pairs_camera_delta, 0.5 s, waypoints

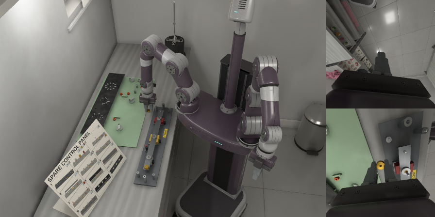R -88 7 2038, 3 72 69, 98 13 -18, 22. L 388 281 1373, -10 82 56, 78 42 -47, 0. Base. Camera 2309, -3 -72 -69

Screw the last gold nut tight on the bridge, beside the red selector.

R: position x=+78 y=-9 z=-9 rotation rx=-1.2 ry=-23.6 rz=-23.0 grip=-6 | L: position x=+1 y=+0 z=+0 rotation rx=-0.6 ry=-0.4 rz=+0.4 | base forward=+0 left=+0 turn_left=+0.0
